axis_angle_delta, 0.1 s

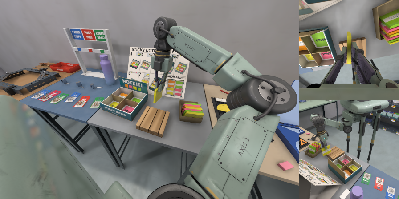R 610 265 161, -10 -2 -99, 6 -100 2, 10. Base. Camera 225 49 443, 62 45 -64, 58 -81 0

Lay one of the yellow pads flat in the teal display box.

position: -3.4 4.9 -0.3; rotation: 0.10 0.10 0.99 21.2; gripper: 0.7
base: 0.0 0.0 0.0
